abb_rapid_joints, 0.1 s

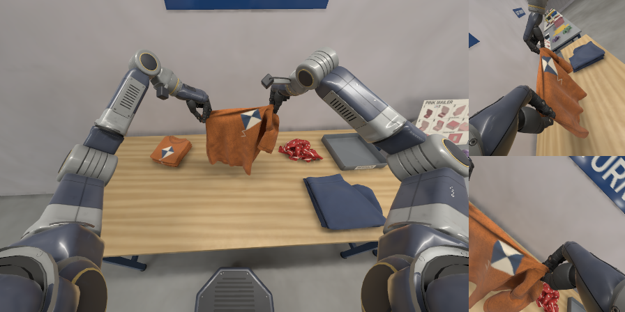R joints 35 89 -67 82 60 -75 34, 636 -151 1265, 14 2 -99, 98 17 14, 0, tips 14 39 125, 25 49 125, 6 49 125, -10 43 56, -22 42 51. L joints 26 80 -49 56 88 -87 -45, 617 120 1234, 3 -8 -100, -33 94 -9, 0, tips 13 -40 125, 24 -47 125, 6 -53 126, -10 -43 56, -22 -42 51. Torso joints 735. Base. Head 0 49. Camera 114 0 1594, 66 0 -75, 0 -100 0
T_ROB_R: MoveAbsJ [35.4,88.6,-67.2,81.8,59.7,-74.7,33.7], vmax, fine, tool0;
T_ROB_R: g_MoveTo 0.0;
T_ROB_R: Set_thumb [14.2,39.4,125.0];
T_ROB_R: Set_index [24.6,48.9,125.3];
T_ROB_R: Set_middle [5.8,49.2,125.5];
T_ROB_R: Set_ring [-10.5,43.0,55.8];
T_ROB_R: Set_little [-21.9,41.9,51.2];
T_ROB_L: MoveAbsJ [25.6,80.0,-49.2,56.4,87.7,-87.1,-44.8], vmax, fine, tool0;
T_ROB_L: g_MoveTo 0.0;
T_ROB_L: Set_thumb [13.0,-39.6,125.1];
T_ROB_L: Set_index [24.1,-47.2,124.7];
T_ROB_L: Set_middle [6.3,-52.5,126.1];
T_ROB_L: Set_ring [-10.4,-42.6,55.9];
T_ROB_L: Set_little [-22.0,-41.8,51.1];
Set_torso [735.3];
Set_base [0.0,0.0,0.0];
Set_head [-0.1,48.8];

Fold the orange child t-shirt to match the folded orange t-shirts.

T_ROB_R: MoveAbsJ [35.2,89.5,-66.6,81.5,60.5,-75.4,33.5], vmax, fine, tool0;
T_ROB_R: Set_thumb [20.9,83.3,98.9];
T_ROB_R: Set_index [16.3,28.6,114.2];
T_ROB_R: Set_middle [3.9,29.6,112.1];
T_ROB_R: Set_ring [-10.7,43.4,55.6];
T_ROB_R: Set_little [-21.3,41.2,51.5];
T_ROB_L: MoveAbsJ [25.4,81.0,-49.1,55.9,88.1,-87.5,-44.5], vmax, fine, tool0;
T_ROB_L: Set_thumb [20.8,-83.0,99.8];
T_ROB_L: Set_index [16.3,-27.6,114.5];
T_ROB_L: Set_middle [4.0,-30.2,112.7];
T_ROB_L: Set_ring [-10.6,-42.9,55.8];
T_ROB_L: Set_little [-21.4,-41.0,51.3];
Set_torso [711.7];
Set_base [0.0,-0.1,0.0];
Set_head [0.1,48.8];
